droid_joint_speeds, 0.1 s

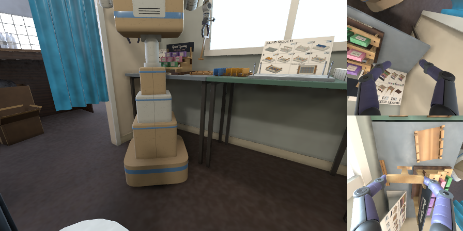R joints 142 53 -143 86 -84 29 -24, 372 -497 1136, 0 0 -100, -71 70 0, 73, tips 0 -46 146, 0 44 146. L joints 120 28 -109 121 -68 2 79, 398 170 1093, 29 -9 -95, 25 97 -1, 63, tips 0 40 146, 0 -39 146. Torso joints 591. Base. Camera -1205 -37 897, 94 -9 -32, -10 -100 -1

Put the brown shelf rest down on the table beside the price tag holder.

[0.03, 0.02, 0.01, 0.05, -0.02, -0.02, 0.03, 0.54, 0.000, 0.000, 0.000, 0.000, 0.000, 0.000, 0.01, 0.02, 0.01, 0.04, 0.00, -0.01, 0.03, 0.50, 0.000, 0.000, 0.000, 0.000, 0.000, 0.000, 0.000, 0.123, -0.054, 0.14]
